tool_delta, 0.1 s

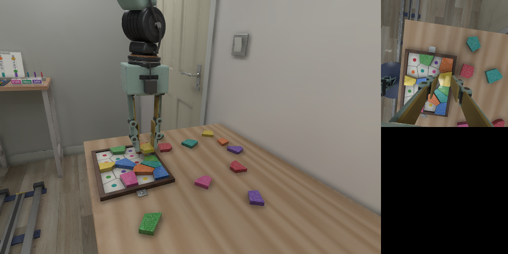R -125 297 598, 0 100 0, 88 0 48, 42. Camera 356, 3 37 93, 100 -7 0

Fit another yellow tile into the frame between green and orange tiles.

R499500503500500500498
